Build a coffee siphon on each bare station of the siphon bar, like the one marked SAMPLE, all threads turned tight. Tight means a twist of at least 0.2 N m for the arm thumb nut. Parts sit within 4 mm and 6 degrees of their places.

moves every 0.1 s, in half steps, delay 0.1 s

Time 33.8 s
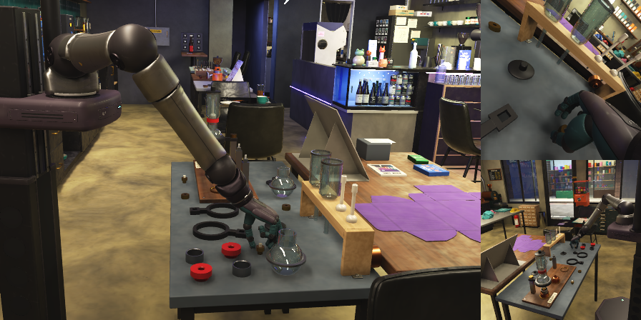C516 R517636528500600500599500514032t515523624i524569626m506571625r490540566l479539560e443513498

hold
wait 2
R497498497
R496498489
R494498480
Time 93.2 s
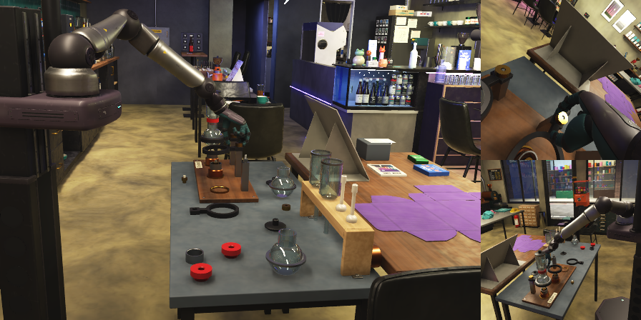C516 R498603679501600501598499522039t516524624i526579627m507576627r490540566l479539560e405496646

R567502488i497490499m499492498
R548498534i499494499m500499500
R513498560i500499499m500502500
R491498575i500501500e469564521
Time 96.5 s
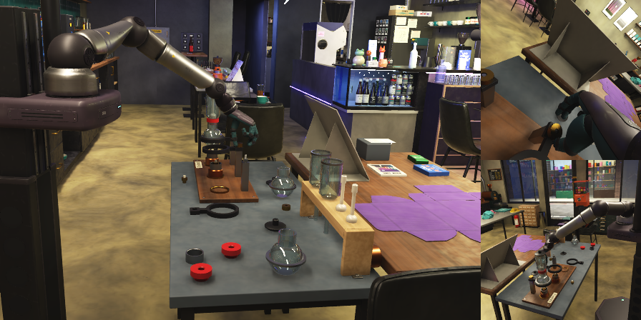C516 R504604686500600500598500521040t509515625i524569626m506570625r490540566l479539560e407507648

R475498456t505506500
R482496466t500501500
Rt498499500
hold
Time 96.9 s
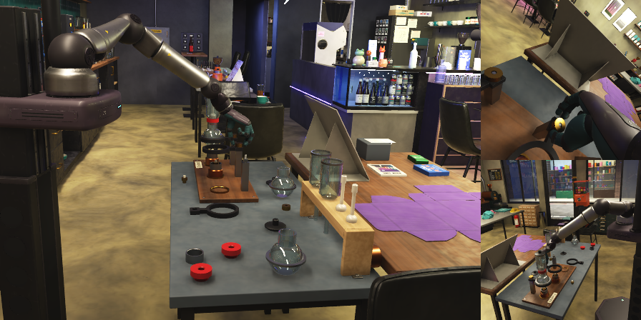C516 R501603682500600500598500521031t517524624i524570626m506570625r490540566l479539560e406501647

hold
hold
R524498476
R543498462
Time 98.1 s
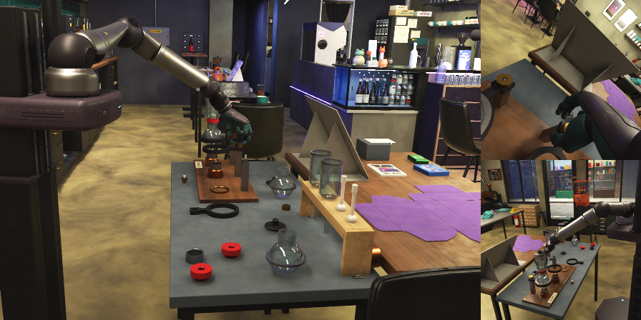C516 R496604687500600500598500521031t517525624i524570626m506570625r490540566l479539560e401503649

R501496422t498499500
R516500413
R543502438t499499500m498487497
R566504474i497491499m499489497
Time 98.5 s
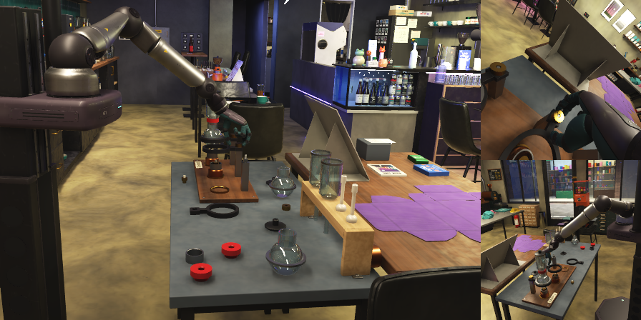C516 R499603676500600501598499521035t515524624i525577626m506571625r490540566l479539560e407495646

R555500524i498490499m500498500
R523500556i500498500m500502501
R495498572
R480496574i500502500
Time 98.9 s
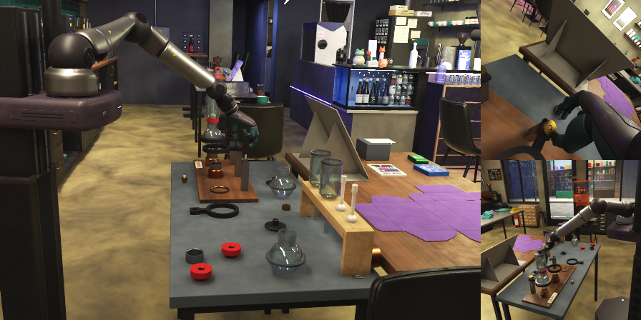C516 R506604681500600499598500521035t506520624i524569626m506570625r490540566l479539560e410503647

R450496554t510504501i500501500
R423496527t516508501
R436496481t516512500e447472505
R474496440t503503500
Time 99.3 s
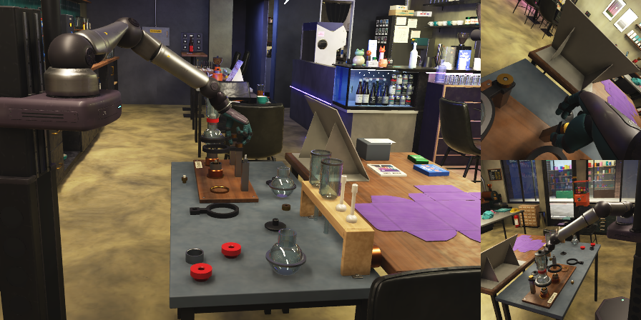C516 R496604687500600500598500522031t517524625i524570626m506570625r490540566l479539560e401504649

R504496421t498499500
R513500416
R521502452m497489497
R527502499m498485496
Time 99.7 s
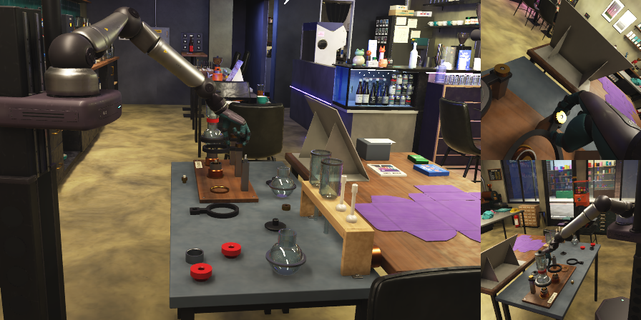C516 R497603680501600502597499523040t515523625i529578627m506578627r490540566l479539560e405496646

R526504516i494491499m499487497
R511500525i497491498m500497500
Ri499497499m501502501
Ri500501500m501504501
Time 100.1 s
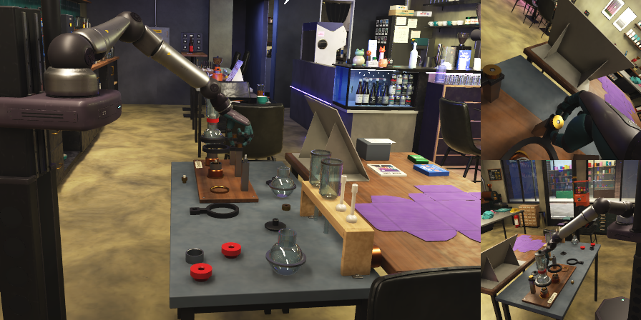C516 R501603681500600500598500521030t515523625i523568625m506568625r490540566l479539560e406501647

Ri501502501
hold
hold
R499500497500476500500i500501500m500501500
R499502497500450500500
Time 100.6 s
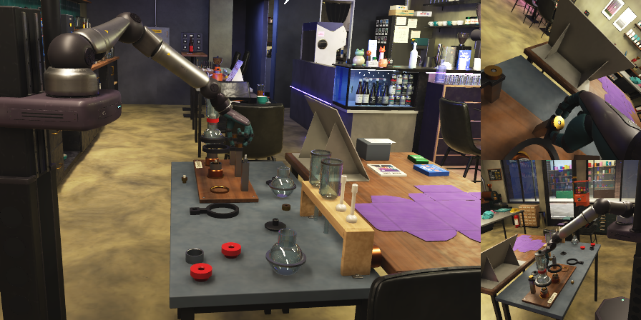C516 R501604682500600500598500521032t515523625i524570626m506570625r490540566l479539560e407500647

R500500496500430500500
R500498496500422500500
R498498499502420501500t498499500
R500494500503426499500t497498500
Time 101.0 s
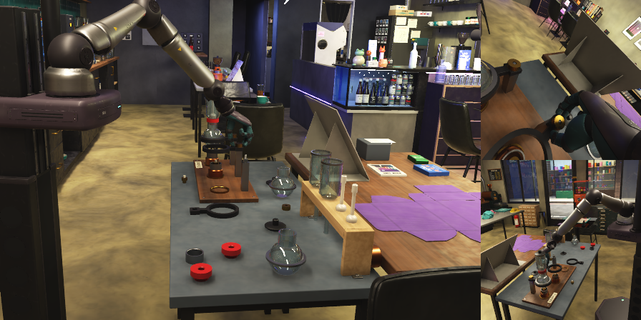C516 R501604681499600499583501555032t517524624i524571626m506571625r490540566l479539560e434485629

R502494501503450499500
hold
R497494501503490499500
R496496500t500508500i500491500m500492500
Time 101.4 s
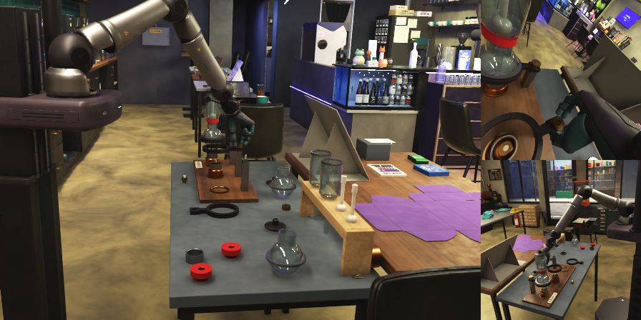C516 R501604682500600500565500576034t514522624i524571626m506571625r490540566l479539560e447484617

Rt500512500i500487500m500488500
Rt501509500i500494500m500492500
Rt501509497i499498498m500498498r500500498l500500499
Rt503522492i498492496m499493495r500500497l500500497
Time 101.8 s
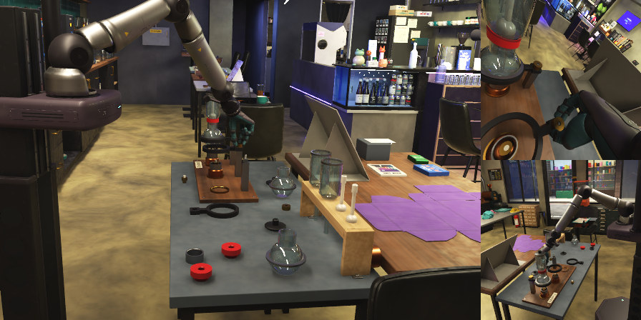C516 R501603682500600500564500577021t515528625i524563626m507564626r490540566l479539560e447484615

Rt504533486i498486494m499487493r500500497
R499498497500506500500r500500497l501500497
R499498497500520500500t503532486i498484494m499484493r500500497
R498498499500534500500r500500497l500500498
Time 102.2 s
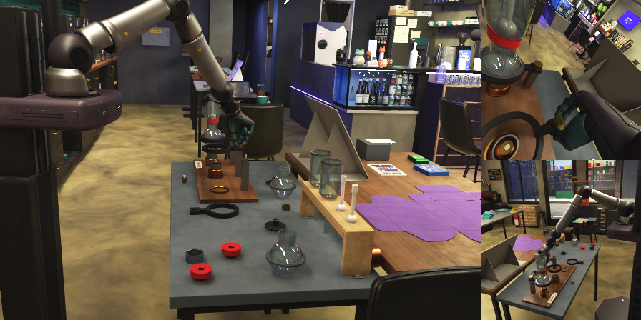C516 R501604682500600500565500576017t516531624i524562625m506564624r490540562l479539556e446484617

R498498499500544500500t502531487r500500497l500500498
R499498497500548500500t503529488i497486495m500485494r500500497l500500498
R502498496498548499500t505531486i497486495m500484493l500501498
R502498496498548499500r500501498l500501498e368556602
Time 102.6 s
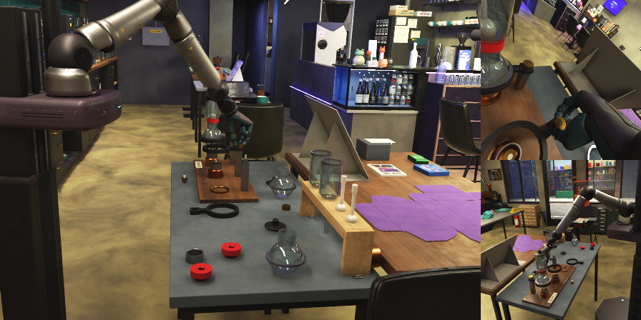C516 R500604682499600501581500558016t512531623i524561624m506565625r490540559l479540554e431486631

R502498496499548497500m499482492l500501498
R501498494501550498500t509531486r499501498
R501496494501550498500
R501496492498550499500t513532487i498489496r500501499l500501499
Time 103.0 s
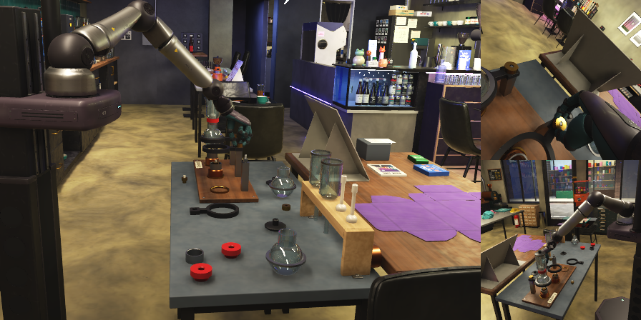C516 R500604683500600501594500534016t508531623i523559624m507565625r490541557l478541552e411497645

R501496492498550499500
R501496492498552499500
R500496491498552499500t514532486i498490496m498480491r499501499
R500496491498552499500
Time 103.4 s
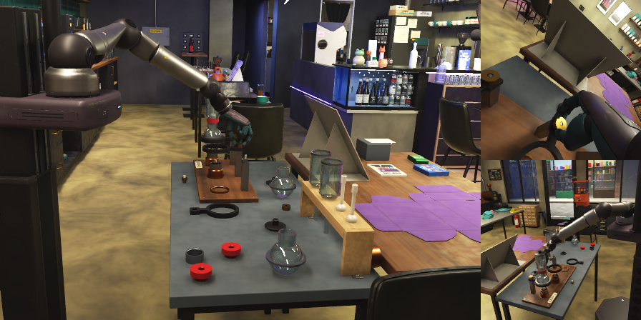C516 R501604683500600501600500507015t508532623i523558624m507567625r490542556l478542551e399512650

R500496491498552499500t515532486m499479490
R501498492498548499500
Rt517531486r500501500
hold
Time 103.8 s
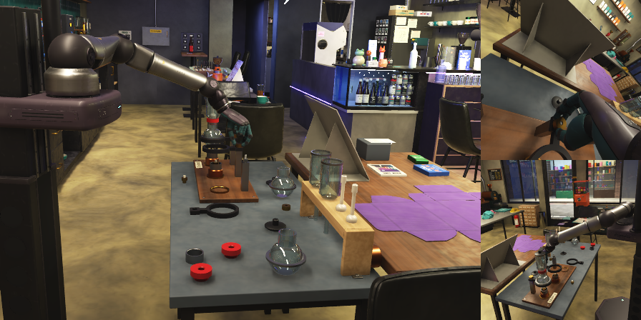C516 R501604683501600501598499481014t506533623i524557624m504566625r490543556l478542551e396521651

Rt520531486
hold
hold
Rt514521493i498494498m501485494
Rt503505499i499499499m500496499
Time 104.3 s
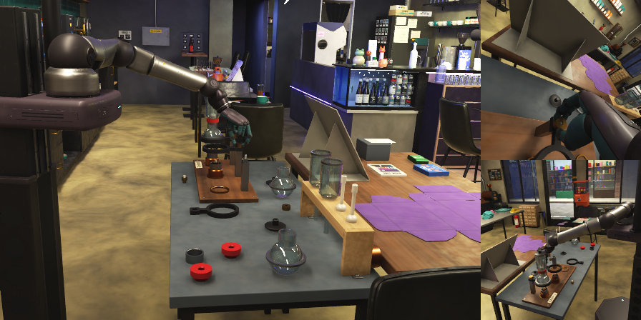C516 R501604683501600501597499478014t507532623i524557624m504567625r490543556l478542551e396522651

Rt500499500i500502500m500501500
R499498488499504502500t494496499i500504500m499503499
Rt496492499i500508500m500506499r500499501l500500501
R499500488t502490501i501512501m501508500r500498504l500498504
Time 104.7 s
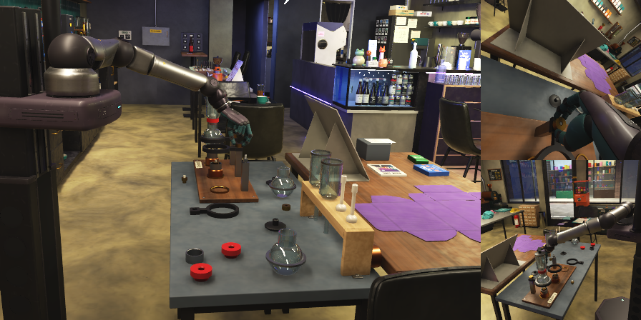C516 R501603683501600501597499476024t507528623i525563624m504570625r490543556l478542551e396521651

Rt506493501i500512501m502504500r500499503l500499503
Rt506497501i499507501m502498500r500499506l501498505
Rt504500501i499501501m501497500l501500503
Ri499499500r500500504l500500503
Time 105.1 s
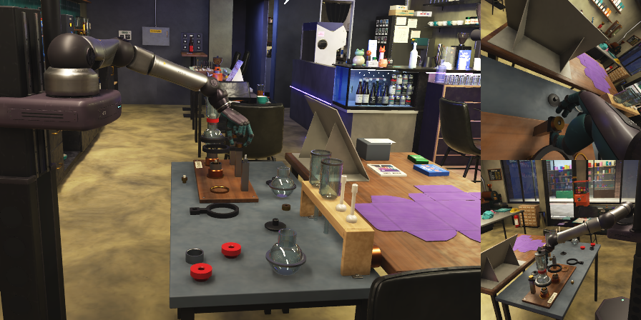C516 R501603682500600500597500476037t513521624i524573625m506573625r490541562l478540556e397521651

Rr500500502l500500502
Rt501500500r500500502
Rl501500501
Rl501500501
Rt500501500i500499500m500499500r500499501l501499501
R498498499500478500500t500505499m500498499e496490500
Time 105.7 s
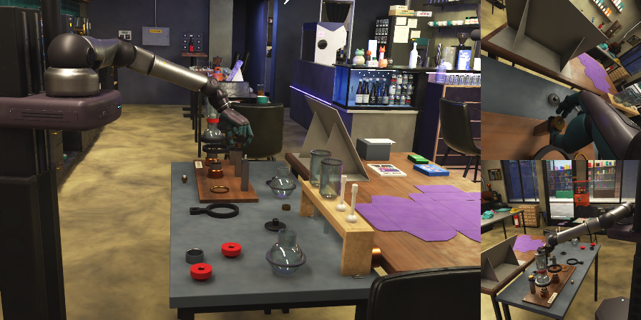C516 R501603682500600500597500476035t515522625i524572625m506572625r490541565l479539559e397521651

R499498497500448500500t500501500m500499500
R499498497500422500500
R499500493500410500500
R499500493500410500500
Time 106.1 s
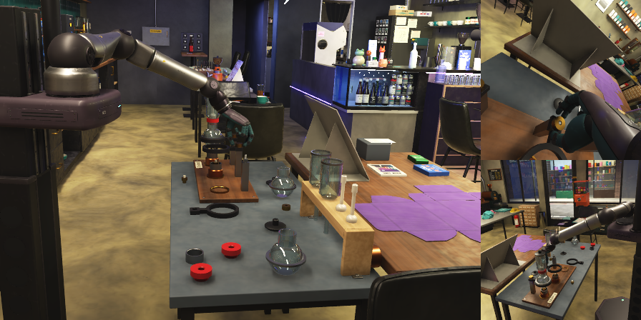C516 R501604682499600500599501511033t515523624i524571625m506571625r490540566l479539559e401509650

R498498495501414498500
R498496499501424498500
R499494502501448498500e620430415
hold
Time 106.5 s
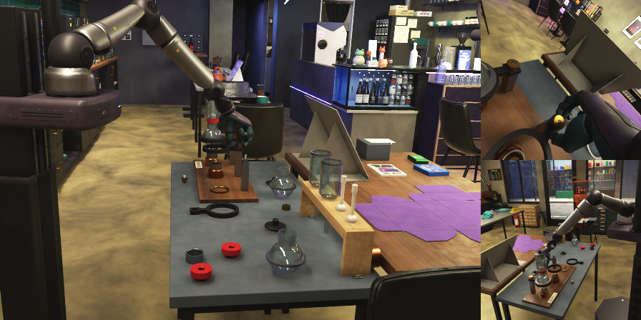C516 R501604681500600500586500552033t515523624i524571625m506571625r490540566l479539559e426487635

hold
Rt500507500i500494500m500493500
Rt500512500i500489500m500488500
Rt500511500i500489500m500489500
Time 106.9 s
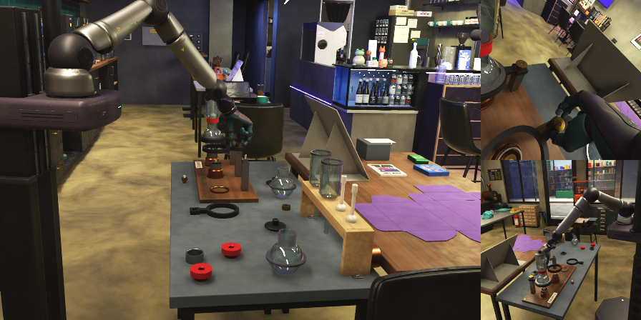C516 R501603682500600500583500555022t515528625i524566625m506565626r490540566l479539559e428486633

Rt501508497i499498499m500498498r500500499
Rt502521492i499495497m500493495r500500497l500501498
Rt503532485i498489495m499487492l501500497
R499498497501504498500i498488495m499486493r500500497l501500497
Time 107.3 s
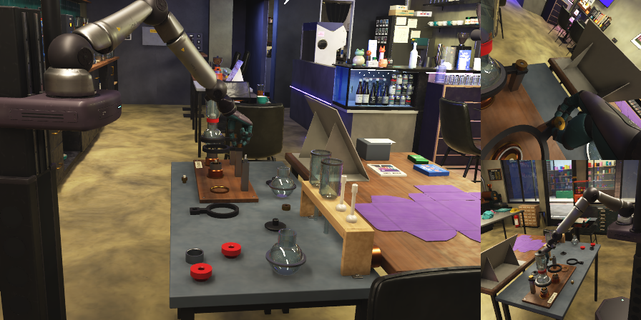C516 R501604682500600500583500555017t516531624i524563624m506564625r490540564l479539557e429486633

R499498497500516500500t503532486i498486495m499483493r500500497l501500497
R500498496500532500500r500500497
R499498497500542500500r500500497l500500498
R499496497501548498500r500501497l500500498
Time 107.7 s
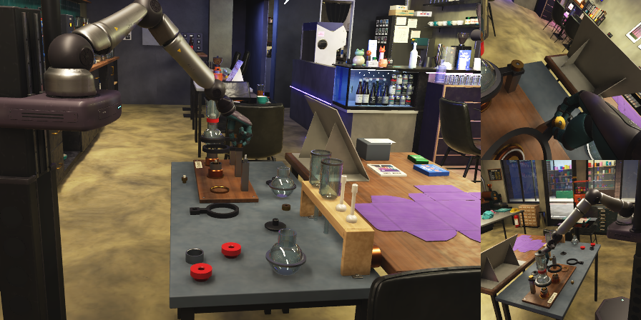C516 R501604682499600500590501544017t514532624i524561624m506565625r490540560l479539554e418491640

R501496498501550498500e382606566
R502496496501550498500i498488496m499482492r500501498l500501498
R500496496498550499500
R501496494498550499500t510532486i498490496m499481491r500501498l500501499
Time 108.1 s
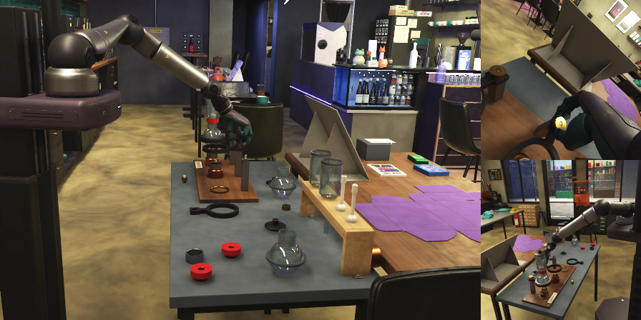C516 R501604683500600501598500518016t509532623i524559624m506566625r490541557l479540552e402507649

R501496494498550499500
R500496496499550497500t513532486r499501499l500501499
R501496494499552497500
R501496494498548499500t516531487m500480491r500501499l500501499
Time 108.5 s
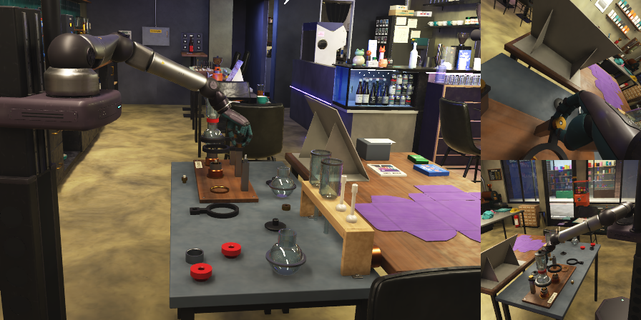C516 R501604683500600500600500491014t507533623i525559624m505566625r490542556l478541551e395520651

R501496494500534500500
R501496492500520500500t518530486m499479490
hold
Rt520531486m499478490
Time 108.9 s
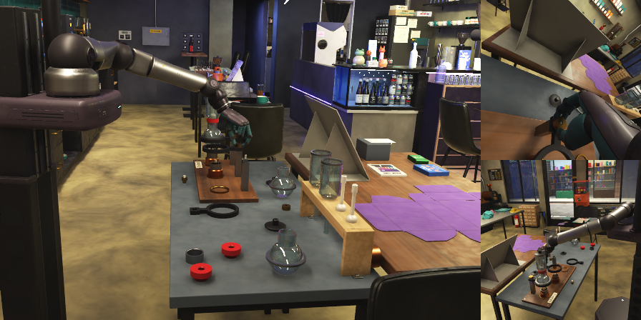C516 R501604683501600501597499477014t506534622i525558623m504566625r490543555l478542550e395524651

hold
Rt518530487i497490496m501479490
Rt511515496i498496498m501490496
Rt500499500i500501500m501500500
Rt500498500i500503500m501502500
R500496491t500496500i500504500m500504500
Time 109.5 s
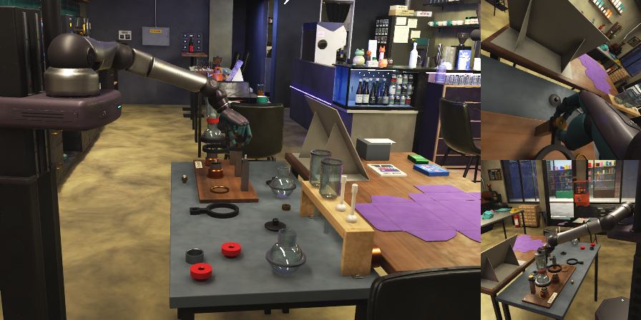C516 R501604683501600501597499476018t506531623i526561624m504568626r490543555l478542550e395524651

Rt504490501i500509501m500508500r500499502l500499502e498510499
Rt507489501i500510501m501505500r500499504l500499503
Rt507493501i498508501m502501500r500498507l501498506
Rt505499501i498503501r500499506l500500504
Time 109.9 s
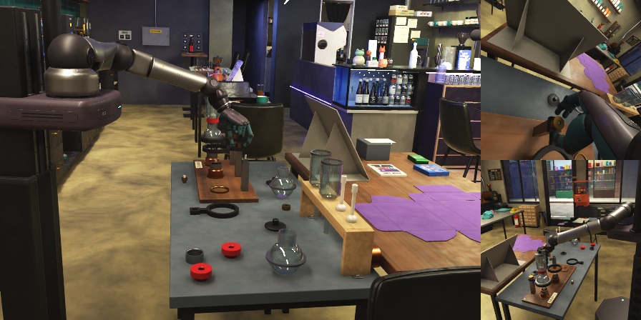C516 R501603682501600500597499475037t512521624i525572625m505573626r490541560l478540554e395525651

Rl500500502
Rr500500502l500500502
Rm501499500r500500502
Rr500500502
Rr500500502l501500501
Rt501500500
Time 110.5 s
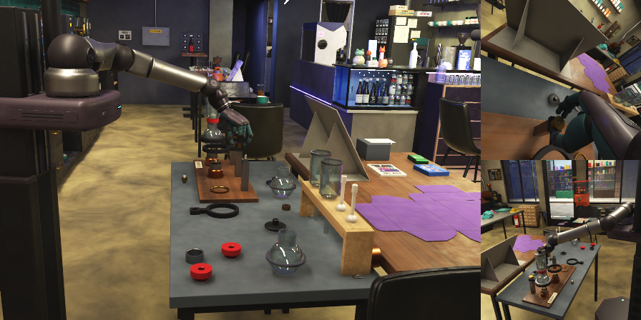C516 R501603682501600500597499475035t514522625i524572626m506572626r490540566l479540558e395525651

R499494497t501494500i500506500m500507500l500500501
R499482497t500490500i500510500m500510500
R501466492t500491500l500499501
R505460469
R509460440
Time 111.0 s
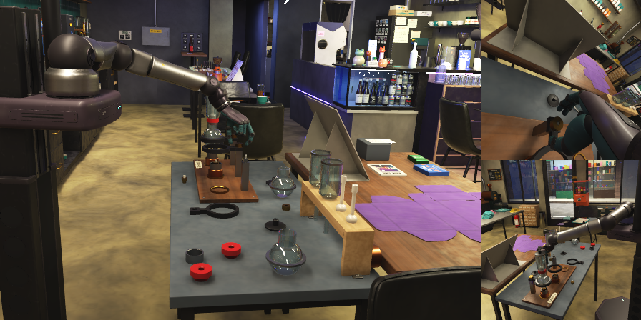C516 R501600682501600500597499475053t515513625i524581626m506581626r490540566l478539559e395522651

R514474403
R515484380e501452498
R517496366500502500500e515452496
R520500360e523450493
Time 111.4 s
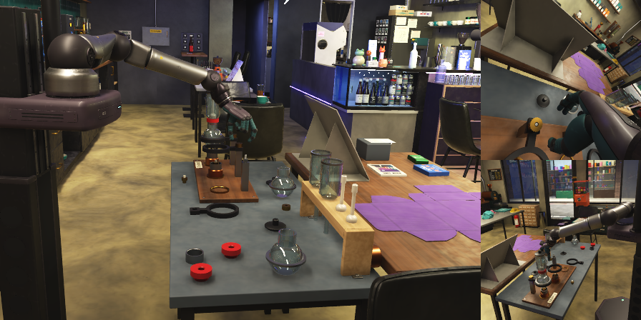C516 R503596666501600500597500475055t515512625i524582626m506581626r490540566l478539559e395513651

R520502360e542444488
R523502359500502500500e551438483
R522502361
R520504360
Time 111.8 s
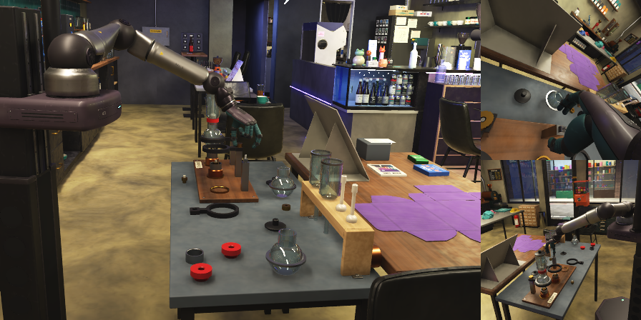C516 R507597644500600501597500475055t515512625i524582626m506582626r490540566l478539559e403503648

R520504360500502500500
R520504360
R520504360
R520504360500502500500
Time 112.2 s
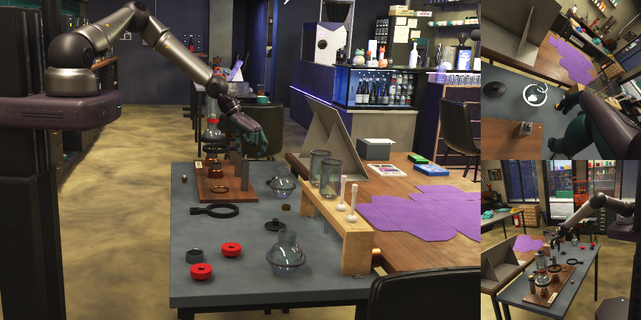C516 R511598621500600501596500474055t515512625i524582626m506582626r490540566l478539559e421486637

R521504358
R520502360498502499500
R520500360
R521500363500502500500
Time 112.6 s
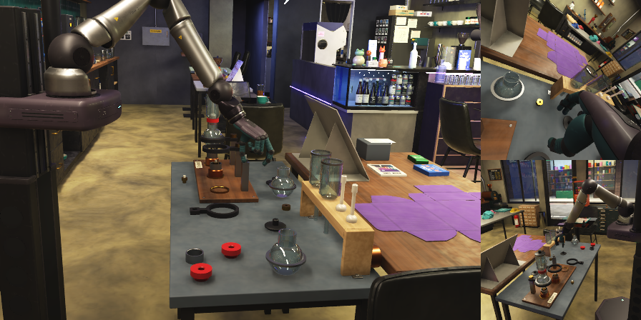C516 R515599598500600500596500472055t515512625i524582626m506582626r490540566l478539559e444471608

R521500363
R522502361
R520504360500502500500
R520504360
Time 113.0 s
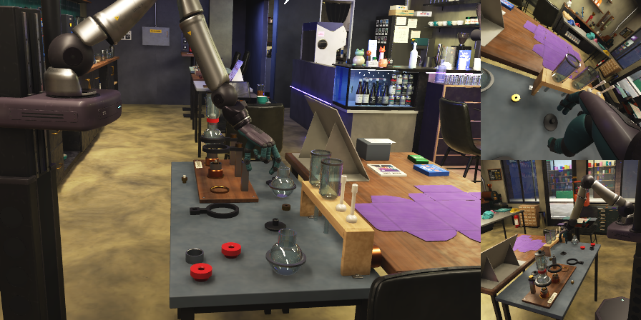C516 R518600575500600500596500472055t515512625i524582626m506582626r490540566l478539559e454468583

R520504360
R520504360501502498500
R520504360
R520504360500502500500
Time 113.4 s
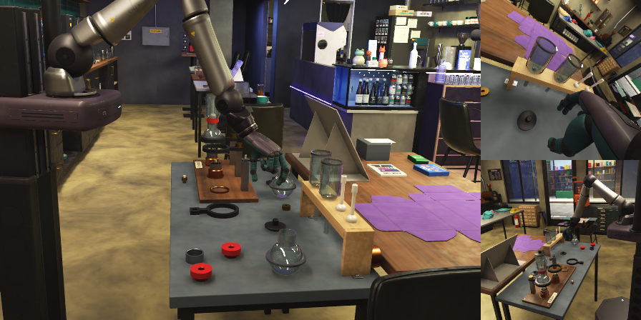C516 R522600552500600500596500471055t515512625i524582626m506582626r490540566l478539559e457469560

R520504360500502500500
R520506360
R519508362
R521510363501502498500
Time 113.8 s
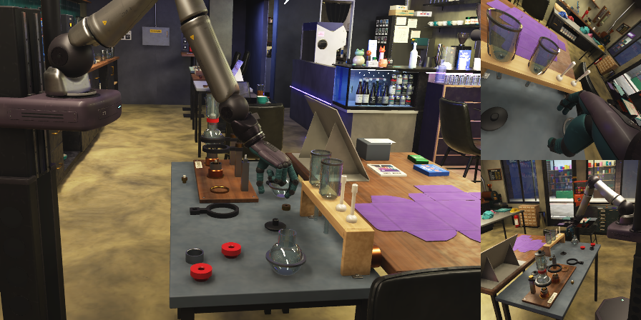C516 R526602529500600500595500470055t515512625i524582626m506582626r490540566l478539559e456473541

R519512366
R517516376
R513522401500502500500
R509526430
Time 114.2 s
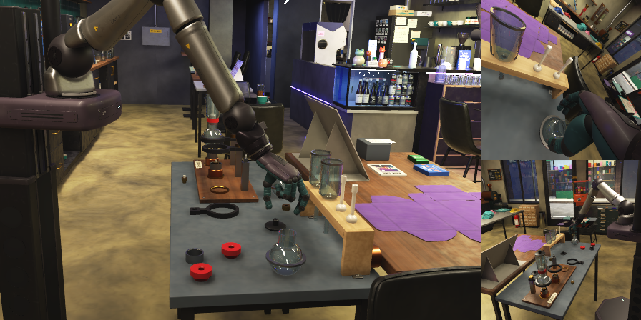C516 R529604507500600500595500469055t515512625i524582626m506582626r490540566l478539559e453480524

R504520460
R502512481
hold
hold
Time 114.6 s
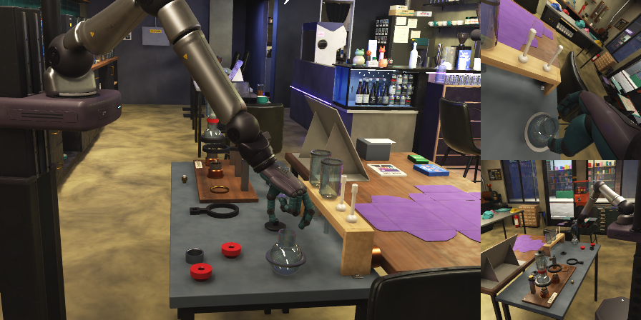C516 R530607500500600500595500469055t515512625i524582626m506582626r490540566l478539559e453484520

hold
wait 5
R498498504
hold
hold
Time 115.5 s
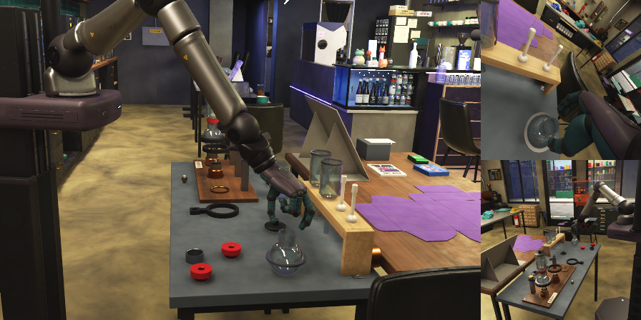C516 R530608500500600500595500469055t515512625i524582626m506582626r490540566l478539559e453484521

hold
R497502501
R497514501
R497530501
R499542502
